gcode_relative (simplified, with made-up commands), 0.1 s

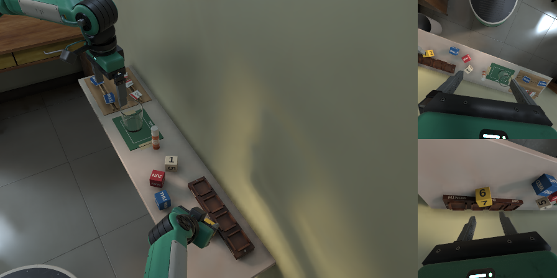R 614 -331 93, 66 16 -73, -24 97 0, 55. L 579 32 325, 0 0 -100, 0 100 0, 110. Camera 297 -626 894, 48 47 -74, 75 -66 7

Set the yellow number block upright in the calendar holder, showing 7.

T1 G91 G1 X0.8 Y0.0 Z-1.7 A0.2 B-0.4 C-0.1 S54.9
T2 G91 G1 X0.0 Y0.1 Z0.0
